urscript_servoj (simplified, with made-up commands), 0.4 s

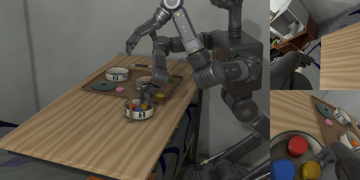R joints 95 -4 -101 80 70 -110 147, 480 31 36, 0 1 -100, 44 -90 -1, 27, tips 16 16 124, 15 72 126, 7 45 62, -10 43 56, -22 42 51. L joints 107 43 -40 83 64 -116 26, 525 319 423, 0 0 -100, -100 0 0, 96, tips 15 12 123, 21 -106 124, 4 -106 125, -13 -107 122, -28 -104 102. Torso joints 213. Base. Camera 672 1602 832, -8 -91 -41, -100 9 1
right: servoj([1.6506, -0.0765, -1.7604, 1.3909, 1.2191, -1.9210, 2.5593])
right: rq_move(183)
right: set_thumb([0.016, 0.016, 0.124])
right: set_index([0.015, 0.072, 0.126])
right: set_middle([0.007, 0.045, 0.062])
right: set_ring([-0.010, 0.043, 0.056])
right: set_little([-0.022, 0.042, 0.051])
left: servoj([1.8657, 0.7429, -0.6997, 1.4502, 1.1213, -2.0229, 0.4471])
left: rq_move(0)
left: set_thumb([0.015, 0.012, 0.123])
left: set_index([0.021, -0.106, 0.124])
left: set_middle([0.004, -0.106, 0.125])
left: set_ring([-0.013, -0.107, 0.122])
left: set_little([-0.028, -0.104, 0.102])
set_torso([0.213])
set_base([0.000, 0.000, 0.0000])

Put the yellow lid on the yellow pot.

right: servoj([1.7092, -0.0637, -1.7020, 1.4184, 1.2584, -1.9818, 2.5430])
right: rq_move(146)
right: set_thumb([0.015, 0.009, 0.124])
right: set_index([0.015, 0.085, 0.126])
right: set_middle([0.007, 0.044, 0.069])
right: set_ring([-0.010, 0.040, 0.062])
right: set_little([-0.022, 0.041, 0.055])
left: servoj([1.8659, 0.7432, -0.6994, 1.4511, 1.1216, -2.0234, 0.4475])
